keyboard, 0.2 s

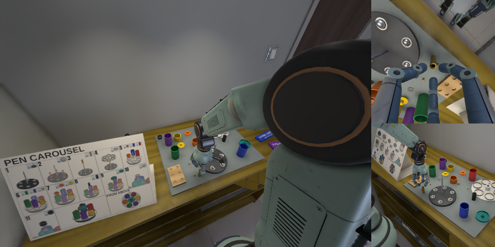R 76 553 346, 0 100 0, -86 0 -51, 27, tips 0 -22 147, 18 11 147, -18 11 146. Base. Camera 649, 0 62 78, 100 0 0

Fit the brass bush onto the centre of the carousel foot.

> f10
